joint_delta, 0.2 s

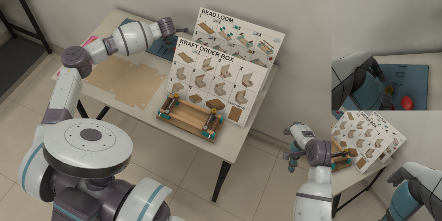R joints 108 101 -47 114 106 -73 -3, 556 -536 1042, 0 1 -100, 94 35 0, 119, tips 21 -14 152, 30 130 154, 6 130 155. L joints 126 29 -89 69 53 -84 82, 1005 213 829, 0 -1 -100, -77 -64 1, 17, tips 24 -32 133, 25 -85 135, 9 -54 93. Torso joints 252. Base. Camera -40 -398 2068, 45 28 -85, 47 -88 -5

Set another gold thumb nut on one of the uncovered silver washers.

R501500501500500499500500t500500500i500500500m500500500 L492498495500492506507501t500501500i500499499m500500499 T499 B500500500
